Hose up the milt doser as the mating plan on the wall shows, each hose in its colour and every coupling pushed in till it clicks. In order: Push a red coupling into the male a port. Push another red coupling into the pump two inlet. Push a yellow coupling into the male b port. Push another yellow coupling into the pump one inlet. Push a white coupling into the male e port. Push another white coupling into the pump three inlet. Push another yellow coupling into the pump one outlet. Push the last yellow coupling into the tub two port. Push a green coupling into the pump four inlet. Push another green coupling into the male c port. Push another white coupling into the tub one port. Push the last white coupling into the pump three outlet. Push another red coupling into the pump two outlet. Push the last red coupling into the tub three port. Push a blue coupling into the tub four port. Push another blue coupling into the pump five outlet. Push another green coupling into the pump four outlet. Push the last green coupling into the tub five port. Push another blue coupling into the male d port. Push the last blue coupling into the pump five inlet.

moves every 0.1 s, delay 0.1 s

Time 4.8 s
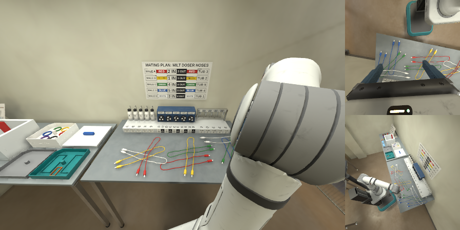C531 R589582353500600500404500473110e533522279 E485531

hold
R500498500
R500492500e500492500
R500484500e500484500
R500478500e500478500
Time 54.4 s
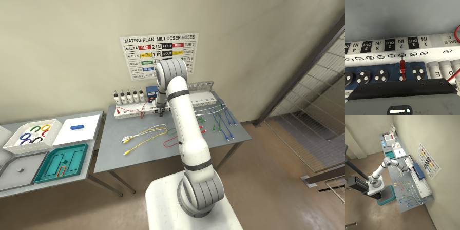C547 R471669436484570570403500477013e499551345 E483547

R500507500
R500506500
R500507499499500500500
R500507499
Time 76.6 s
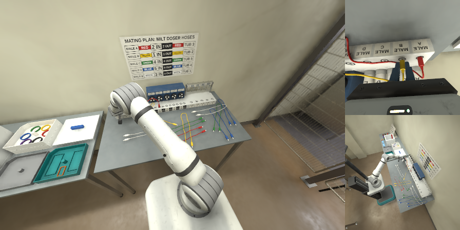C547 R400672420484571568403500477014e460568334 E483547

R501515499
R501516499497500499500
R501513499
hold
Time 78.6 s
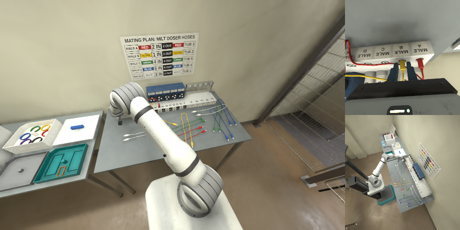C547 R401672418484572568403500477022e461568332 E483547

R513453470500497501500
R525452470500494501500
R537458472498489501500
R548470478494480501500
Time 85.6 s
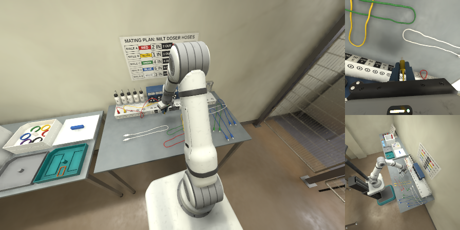C547 R482658404479596521422497437014e511534330 E483547

R469494520518518507500
R484498511509509503500
R495500504503503501500
hold
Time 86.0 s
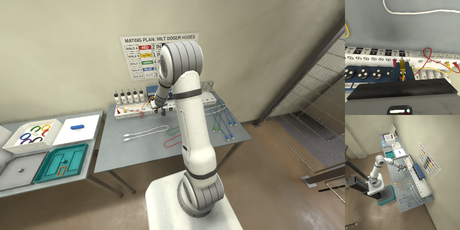C547 R471655411478585548410501457014e505534328 E483547

R499500499
hold
hold
hold
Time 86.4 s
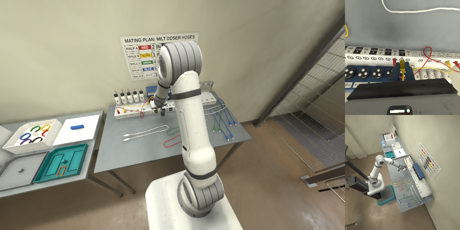C547 R470655412479584549409501458014e505534328 E483547

R492502508503501500500
R483505517506504501500
R473510527509508503500
R469511534512511505500
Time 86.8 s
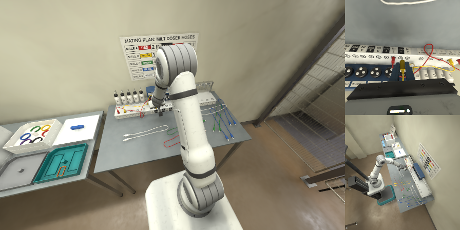C547 R466657416480581554408503462014e502536330 E483547

R472511534513511506500
R478511531512509506500
R486510523508506504500
R493509516
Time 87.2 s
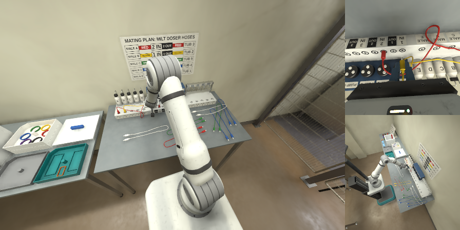C547 R456662429483570569403501476014e493546338 E483547

R498509508
R500510503
R500508500
R500506499
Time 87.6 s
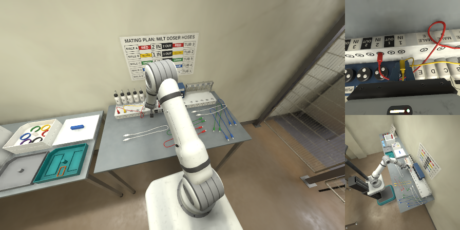C547 R455666433483569571403500477014e490551341 E483547

R500503499
hold
R500500500
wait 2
R501503500
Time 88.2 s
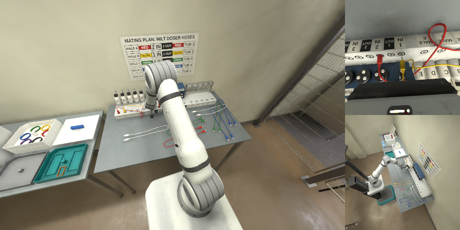C547 R455667432483569571403500477014e490552342 E483547

R501505500
R501507500
R500506500
R500506500
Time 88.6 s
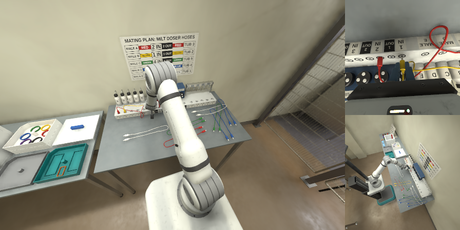C547 R455669432483569571403500477014e489553343 E483547

R500506500
R501507500
R501508500499500500500
hold
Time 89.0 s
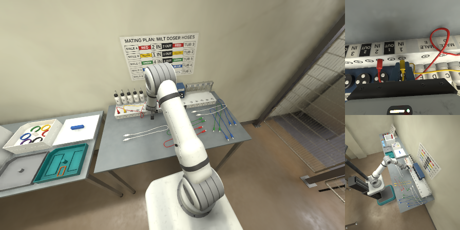C547 R455671433483568571403500477014e489554344 E483547

R501505500
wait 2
R501508500498500499500
R500511499
R501513499
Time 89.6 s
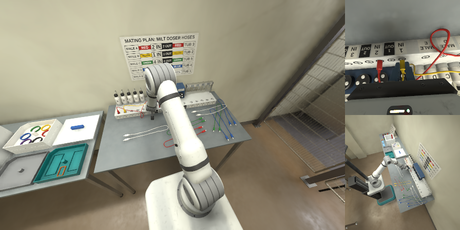C547 R455672433483568571403500476014e489555345 E483547

R501515499497500499500
R501515499
R501513498
hold
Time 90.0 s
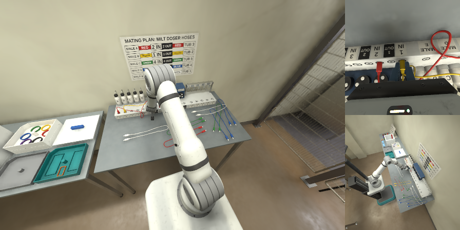C547 R455673433483568571403500477014e488556346 E483547

hold
R501505499497500499500
R500498499499500500500
R500497499
hold
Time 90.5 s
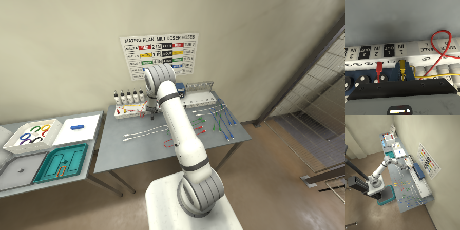C547 R455673432483569571403500477014e489555345 E483547

hold
R500500499
R500503499500500500510
R500504499500500500508
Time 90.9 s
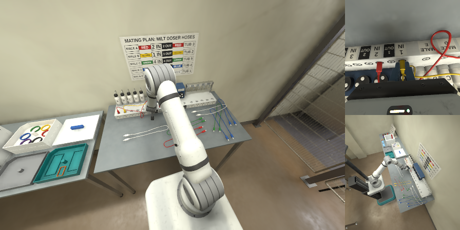C547 R455673432483569571403500477014e489555344 E483547

hold
hold
R501498499
R502491491
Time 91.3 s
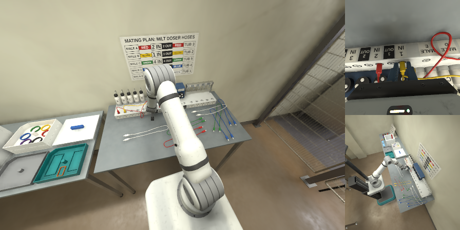C547 R455674432483569571403500477022e488556345 E483547

R504482482500500500506
R505467473501500500500
R505457468501500501500
R501454463497502506500
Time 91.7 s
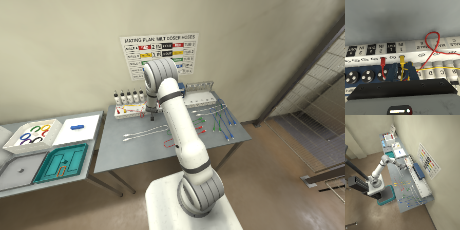C547 R456667426483568571403500477028e490549339 E483547

R496460460492506511500
R490471464487510516500
R487483469482514520500
R486492474480516521500
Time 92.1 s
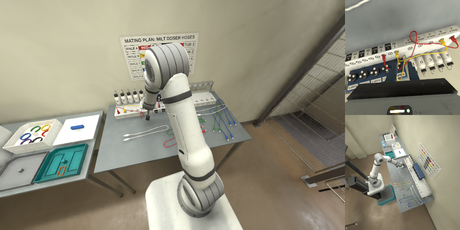C547 R454650409478573564403481488028e496534324 E483547

R485496474478516521500
R482498473477516520500
R481500474476516518500
R481504475475517516500
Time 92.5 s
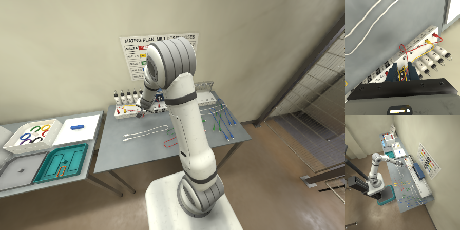C547 R448648398468583546413455521028e499530318 E483547

R481506475475517515500
R480508476474516515500
R480509477474516515500
R481511479474515515500
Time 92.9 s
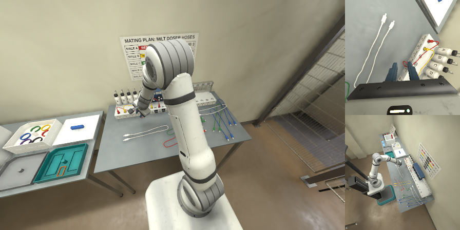C547 R440651388458588524433453557028e498531319 E483547

R482512480474515515500
R483514482474515515500
R483515483474515515500
R482519483474515515500
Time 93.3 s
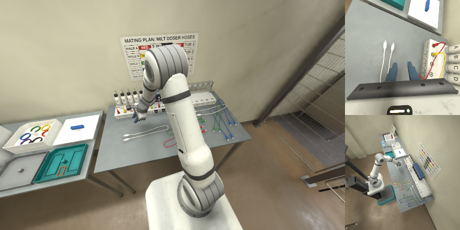C547 R432656379444583503458468585028e496535325 E483547

R482524482474514514500
R483533482479509509500
R484538484485504504500
R489533489491501501500
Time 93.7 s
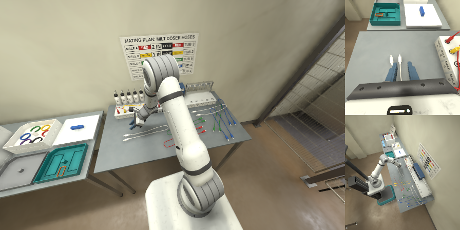C547 R425668372431571488477494597028e491545335 E483547

R495523495496500499500
R500512498
hold
R500500500500500500500
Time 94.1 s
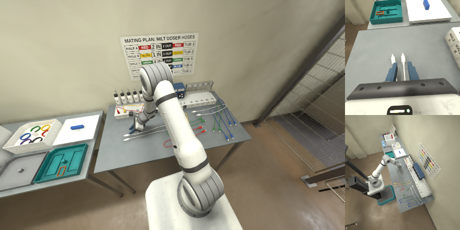C547 R423676370431571484477500597028e486553341 E483547

hold
hold
R494502499
R487505497
R482511496500499500500
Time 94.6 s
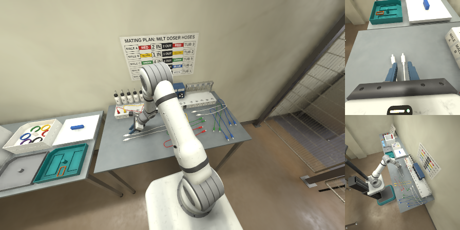C547 R422677370431571484477500597028e485553341 E483547

R482516496
R487519498
R493519499
R497515500
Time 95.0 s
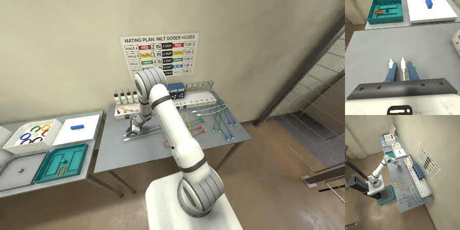C547 R416683368432571483476500597028e480559342 E483547

R499510500
R500505500
hold
hold
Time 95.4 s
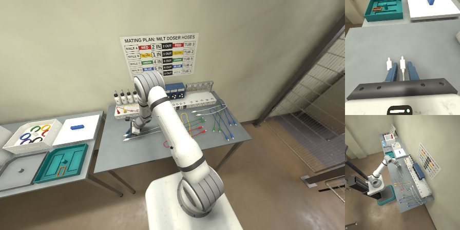C547 R415687369431571483476500597028e478562344 E483547

R500502500500500500472
hold
hold
hold
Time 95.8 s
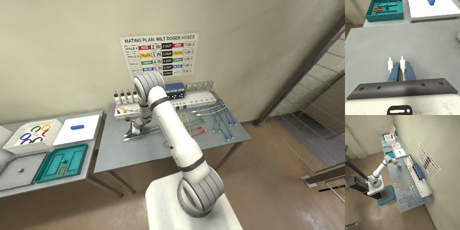C547 R415687368431570483476500597015e478562344 E483547

hold
R500502501
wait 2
R501488502502501500500
R502474503505500501500
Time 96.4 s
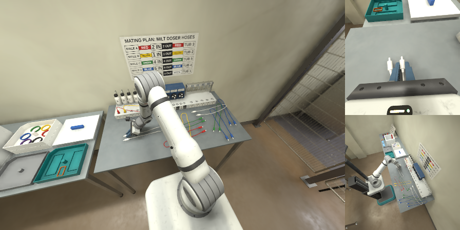C547 R415687368431570483476500597013e478562344 E483547

R506460507513495499500
R510458510521489495500
R511464514527485492500
R511473515529483489500
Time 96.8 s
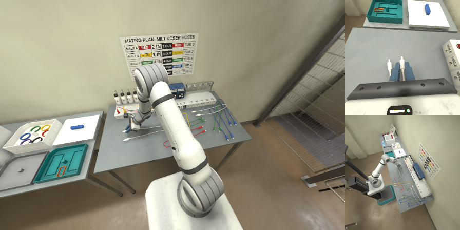C547 R417673371433574491469484594013e483550337 E483547

R512478517529482488500
R513480519529482487500
R515483522529482487500
R515484524528483487500
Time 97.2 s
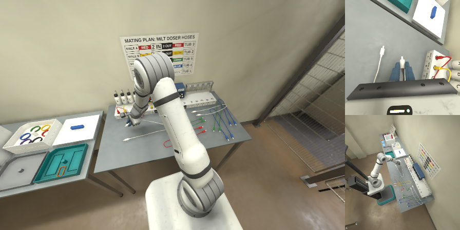C547 R422663378446584508443456569013e487541327 E483547

R516487526528483486500
R516488527528483485500
R515491529528483484500
R515492530527483482500
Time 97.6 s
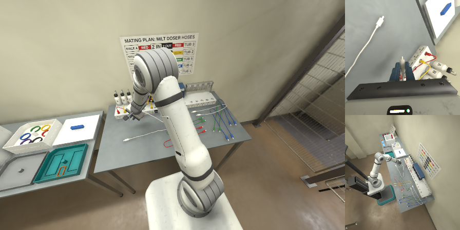C547 R429658389458585531420449531013e489537323 E483547

R514495531525484480500
R513497532524484479500
R512500534523485477500
R512503537522486477500
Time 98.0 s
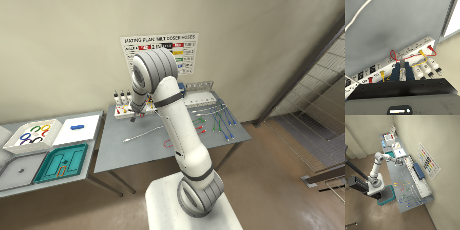C547 R434655400468581550406465498013e488537323 E483547

R510509545517491482500
R507514553513497488500
R503518546507500494500
R499519531503501498500
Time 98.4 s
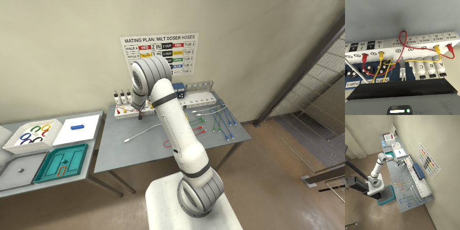C547 R438657418480572567403496476013e484545332 E483547

R498516515
R499513505501501501500
R500509500
R501506499
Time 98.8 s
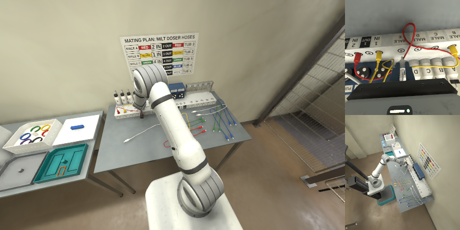C547 R438665429483569570403501476013e481553338 E483547

R500503499
hold
R500500500
hold
